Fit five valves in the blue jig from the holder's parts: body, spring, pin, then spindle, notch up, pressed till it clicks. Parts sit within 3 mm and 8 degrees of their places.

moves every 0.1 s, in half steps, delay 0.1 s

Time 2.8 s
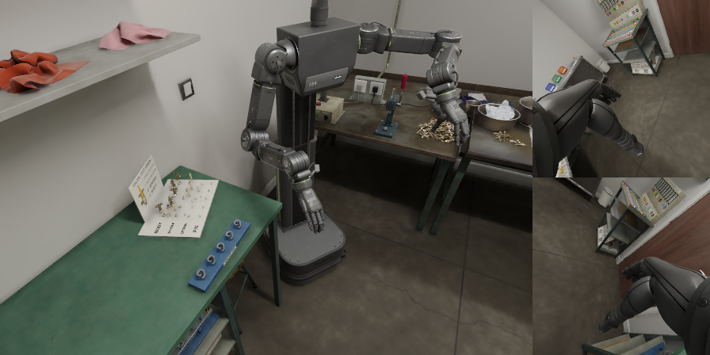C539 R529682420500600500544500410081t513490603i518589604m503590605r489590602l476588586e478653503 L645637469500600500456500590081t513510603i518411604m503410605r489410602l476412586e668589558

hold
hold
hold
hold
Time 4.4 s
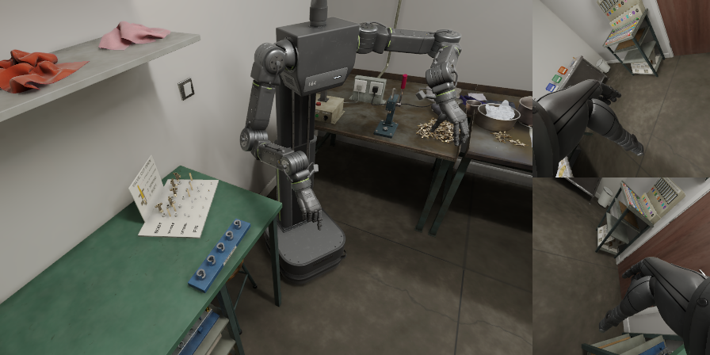C539 R526682421500600500544500410052t513494604i513580606m505537562r492534556l482532550e476653504 L645637468500600500456500590081t513510603i518411604m503410605r489410602l476412586e668589558

R401508552498504503500i500490500
R382510561498506503500t500505499i500489500
R373510565498506503500t500504498i500489500
R370510566500506504500t500508499i500489499
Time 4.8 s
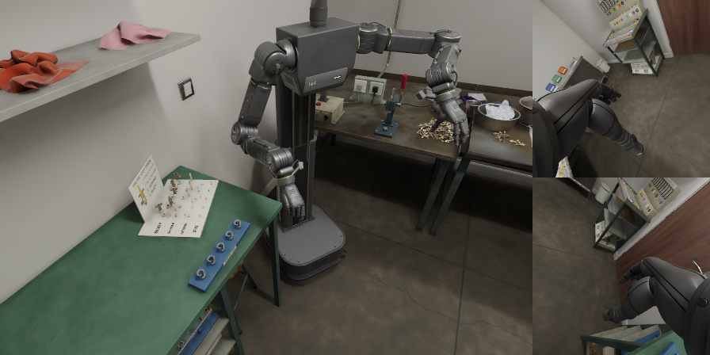C539 R510684430498600499541500409034t513504605i513566606m505537562r492534556l482532550e464650516 L645637469500600500456500590081t513510603i518411604m503410605r489410602l476412586e668589558

R369510568499506506500t500511500i500494500
R369510568499506506500t500511500i500495500
R367510567499506506500t500511500i500496500
R367510567498506503500t500504500i501493499
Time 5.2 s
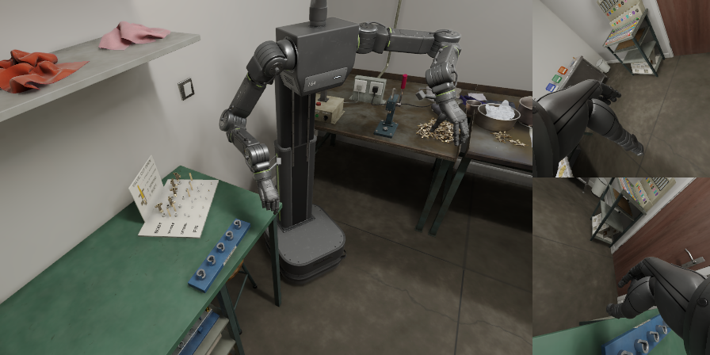C539 R487686442495600498538500407017t513518604i513558605m505537562r492534556l482532550e452643531 L645637468500600500456500590081t513510603i518411604m503410605r489410602l476412586e668589558

R367510567498506503500t500499500i500499500e452438588
R367510567497506505500t500503500
R368510569499506506500t501512498i501490498m500500499r500500499l501500499
R368512569499506506500t500501500i499500500m501500500r500499500l501500500
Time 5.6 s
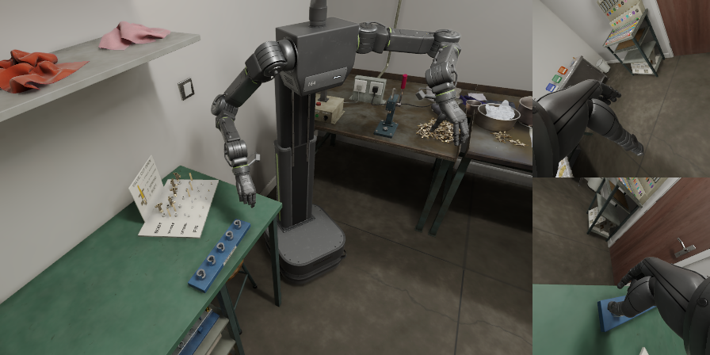C539 R466688452493600497535500406008t513524604i514552605m505537562r492534555l482532550e445633545 L645637468500600500456500590081t513510603i518411604m503410605r489410602l476412586e668589558

R366510568499506506500t499500500r500500501e483444569
R367510567499508506500t499497501i499506501m500500501r500500501e508470567
R367510567499508506500e530494564
R366510568499508506500e543512554
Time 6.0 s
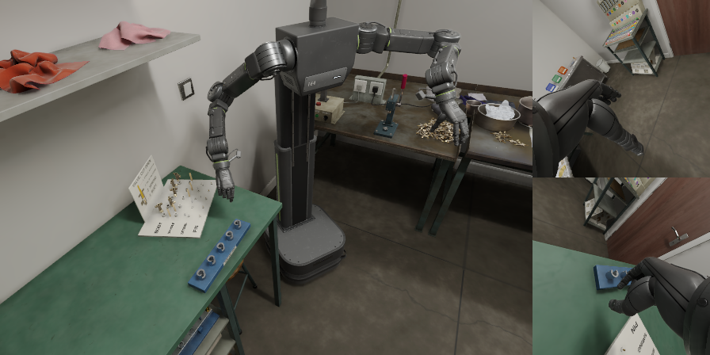C539 R448689461491600497532500405013t513521605i513557605m505537562r492534556l482532550e444626555 L645637468500600500456500590081t513510603i518411604m503410605r489410602l476412586e668589558

R368510569499506506500e551524541
R368512569499506506500e551534527
R371512569498506503500e536526514
R371514569498506503500e515510506
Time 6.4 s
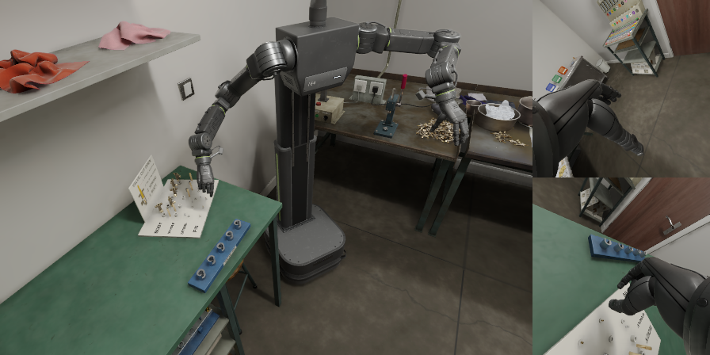C539 R427691472488599496529500404013t513521605i513557605m505537563r492534556l482532550e451630560 L645637469500600500456500590081t513510603i518411604m503410605r489410602l476412586e668589558

R371512569500506504500
R371512569499506506500
R369512568499506506500
R370512566499506506500
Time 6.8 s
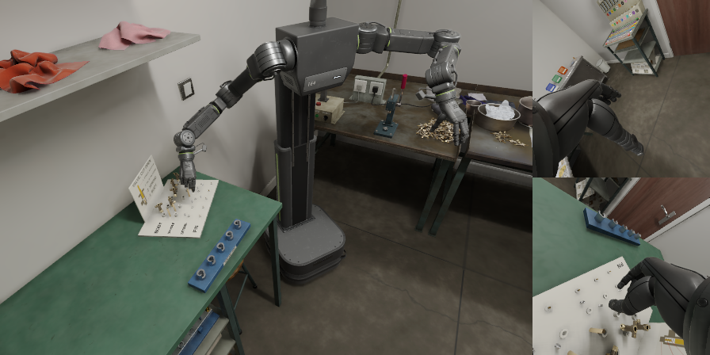C539 R406693482486599496526500403013t513521605i513557605m505537563r492534556l482532550e449629559 L645637468500600500456500590081t513510603i518411604m503410605r489410602l476412586e668589558

R375510564499506506500
R395508555500506504500
R417506544
R446504526
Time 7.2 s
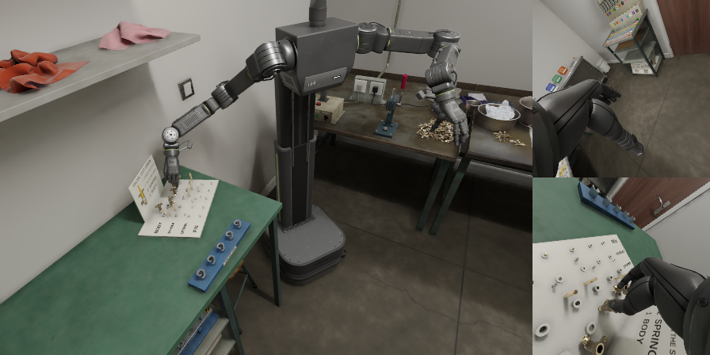C539 R387695492484599496523499403013t513521605i513557605m505537563r492534556l482532550e445628554 L644637469500600500456500590081t513510603i518411604m503410605r489410602l476412586e668589558

R470502515501502503500
hold
hold
hold
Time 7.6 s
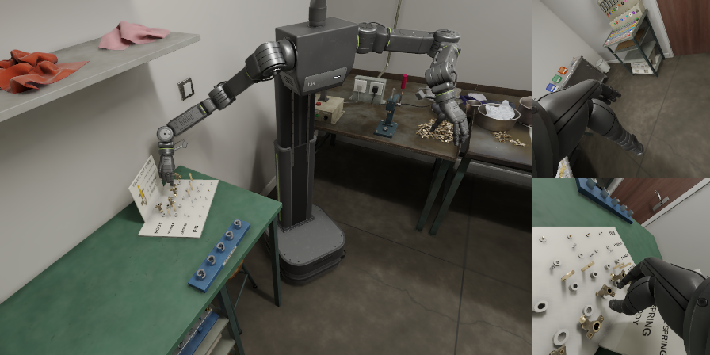C539 R385695493483598496522500402013t513521605i513557605m505537563r492534556l482532550e444627553 L645637469500600500456500590081t513510603i518411604m503410605r489410602l476412586e668589558

hold
R505494499500498500500
R510490499500496500500
R510490499
hold
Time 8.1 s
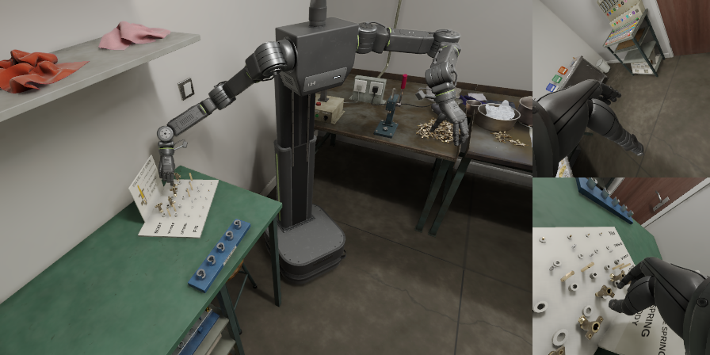C539 R385694493483598496523500403013t513521605i513557605m505537563r492534556l482532550e444627554 L644637468500600500456500590081t513510603i518411604m503410605r489410602l476412586e668589558

hold
hold
hold
R500512496
R501524491
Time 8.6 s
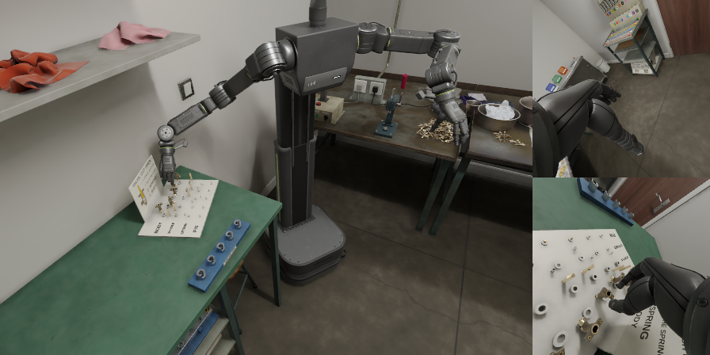C539 R386694493483598496524500403013t513521605i513557605m505537563r492534556l482532550e444627554 L645637468500600500456500590081t513510603i518411604m503410605r489410602l476412586e668589558

R500534488500498500500
R499538490
R500536493
R499532497t500504500i500497500
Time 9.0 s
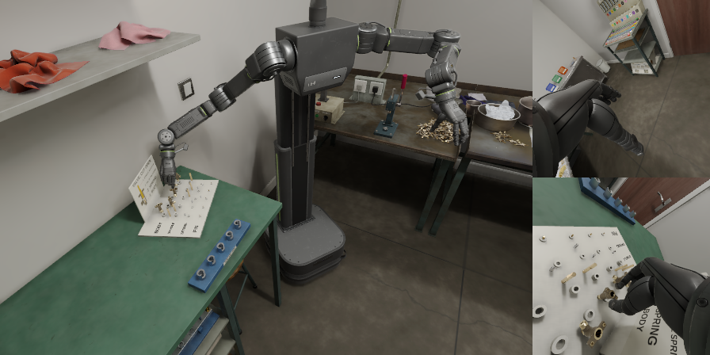C539 R386699491483599496525500403013t513521605i513557605m505537563r492534556l482532550e444630549 L645637468500600500456500590081t513510603i518411604m503410605r489410602l476412586e668589558

R500522500t500506500i500495500
R499514502t500506500i500495500
Rt500506500i500495500
Rt500505500i501494500
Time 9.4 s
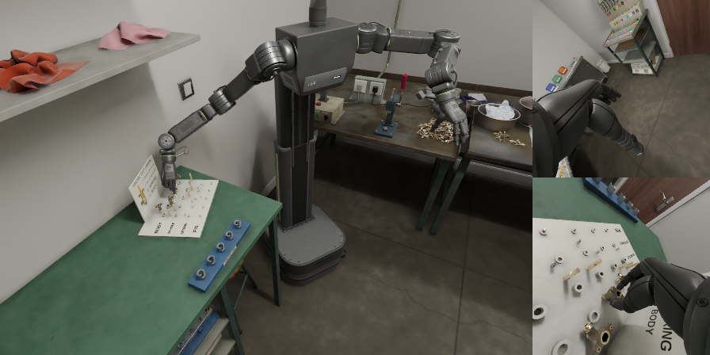C539 R386703491483598496525500403004t513527605i513552606m505537563r492534556l482532550e444631547 L645637468500600500456500590081t513510603i518411604m503410605r489410602l476412586e668589558

Rt500502500i500498500
Rt501505498i501495498m500500499r500500499l500500499
Rt501506498i501495498m500500497r500500497l500500498
Rt500508498i501492498
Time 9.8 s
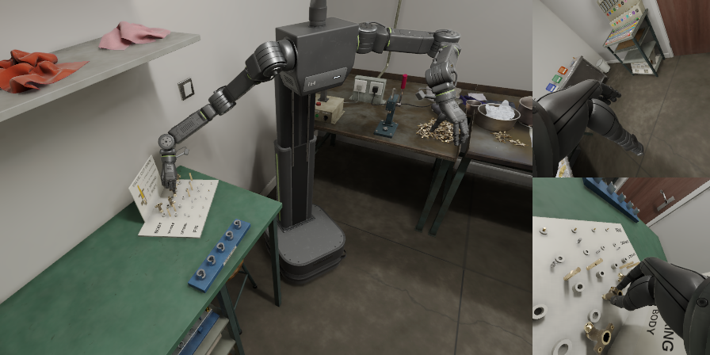C539 R386703491483598496525500403003t513528605i513551606m505537562r492534555l482533550e444631547 L645637468500600500456500590081t513510603i518411604m503410605r489410602l476412586e668589558

Rt500508498m500500497l500500498
R502498501m500500497r500500498l500501498
R502494501r500500498
R502484501t501508498m500500497r500500498l500501498
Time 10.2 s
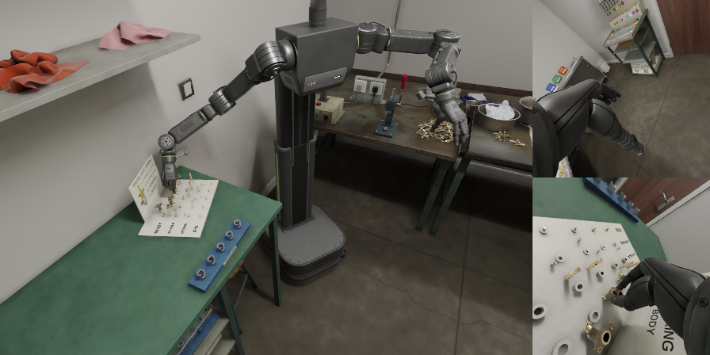C539 R386703491483598496525500403002t512529605i513550606m505537558r492534552l482533547e444631547 L645637468500600500456500590081t513510603i518411604m503410605r489410602l476412586e668589558

R501480503r500501498
hold
hold
hold
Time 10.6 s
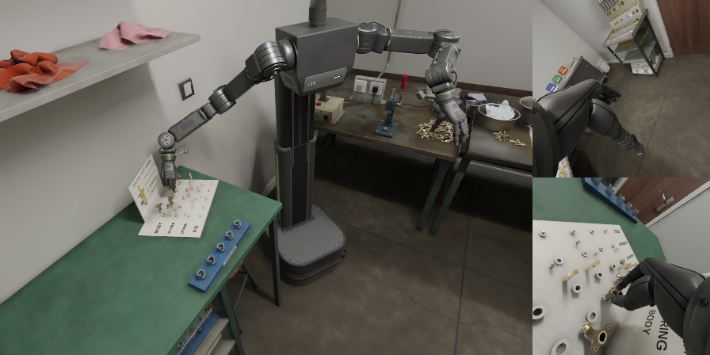C539 R386700491483598496525500403002t512529605i513550606m505537556r492534550l482534545e444630549 L645637468500600500456500590081t513510603i518411604m503410605r489410602l476412586e668589558

R500498500
hold
hold
R502476501
R509454496500498500500
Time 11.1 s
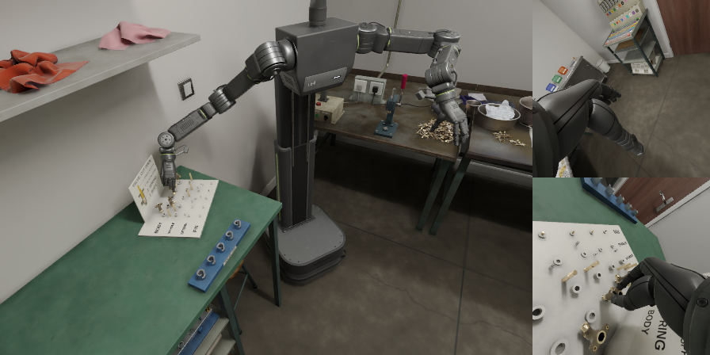C539 R386699491483598496525500403002t512529605i513550606m505537556r492534550l482534545e444630549 L644637468500600500456500590081t513510603i518411604m503410605r489410602l476412586e668589558

R532438481500490500500
R559434462498482499500
R586442443498472499500
R604454431499468497500
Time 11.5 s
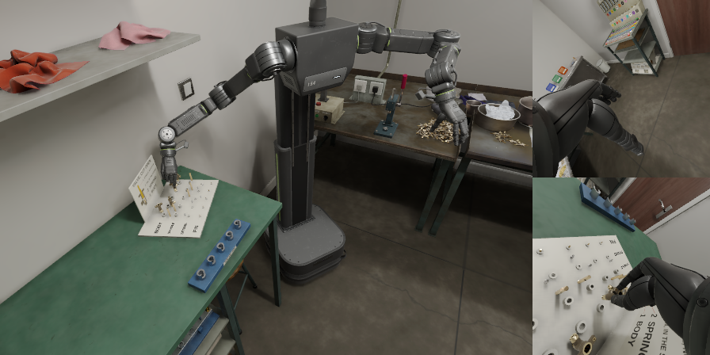C539 R395689484483598494534500406002t512529605i513550606m505537556r492534550l482534545e444627555 L645637469500600500456500590081t513510603i518411604m503410605r489410602l476412586e668589558

R616468423499464497500
R619478421498462496500
R620482419498460496500
R621486417498460496500e488504472
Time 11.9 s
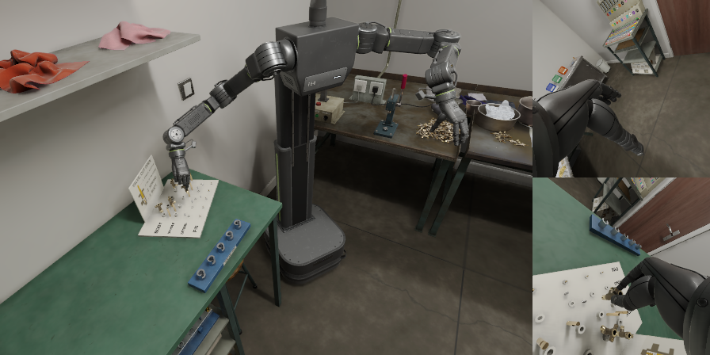C539 R411686473486599491550499413002t512529605i513550606m505537556r492534550l482534545e445627555 L645637468500600500456500590081t513510603i518411604m503410605r489410602l476412586e668589558

R621488417498460496500
R621490417498460496500
R622490416498460496500
R622492416499460497500
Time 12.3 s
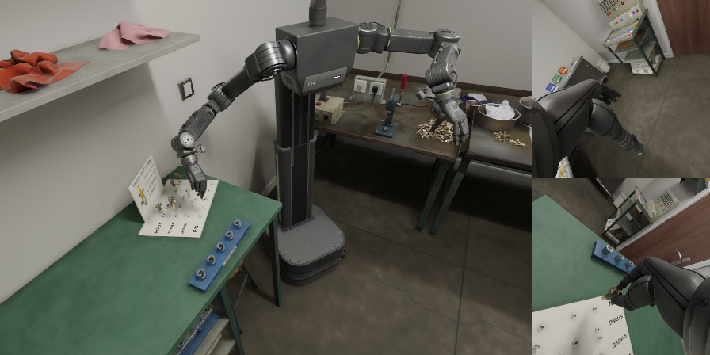C539 R430684460489599488567498426002t512529605i513550606m505537556r492534550l482534545e442628548 L645637468500600500456500590081t513510603i518411604m503410605r489410602l476412586e668589558

R623496418500460496500
R620500419500462496500
R617512422499462497500
R607524426499466497500
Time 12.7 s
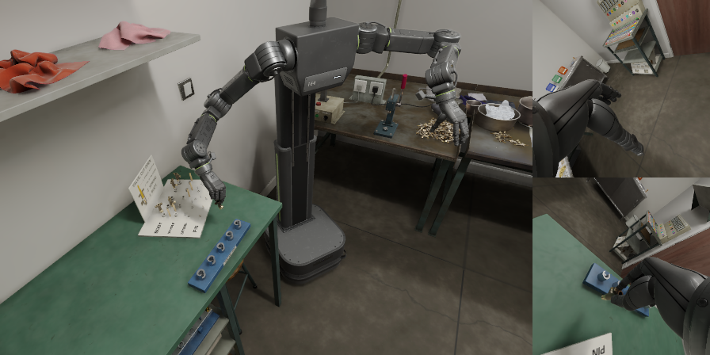C539 R451685445494599486582497443002t512529605i513550606m505537556r492534550l482534545e440631536 L645637468500600500456500590081t513510603i518411604m503410605r489410602l476412586e668589558

R582536446499474497500
R555540465499482497500
R528530484
R513518494t502507498r500501499
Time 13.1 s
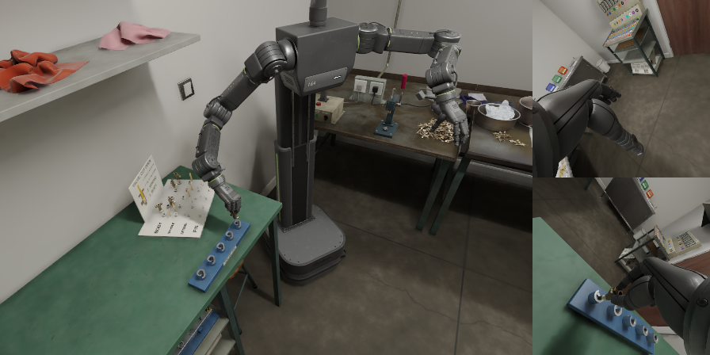C539 R459690439496599486587496451002t512529605i513550606m505537556r492534550l482534545e442634527 L645637468500600500456500590081t513510603i518411604m503410605r489410602l476412586e668589558

hold
hold
hold
hold
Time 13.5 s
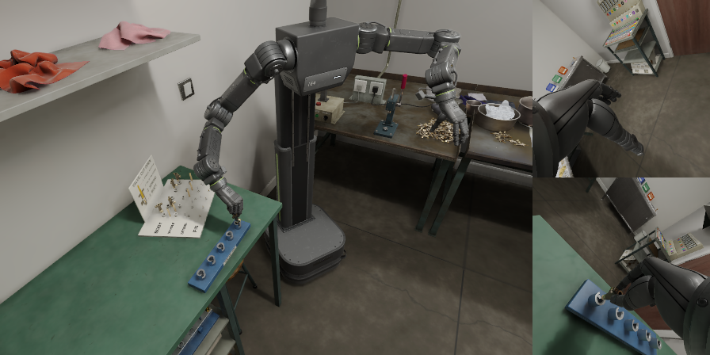C539 R460691439497599485588496452002t514529605i513550606m505537556r492535549l482534545e442634526 L645637468500600500456500590081t513510603i518411604m503410605r489410602l476412586e668589558

hold
hold
R500496504
hold
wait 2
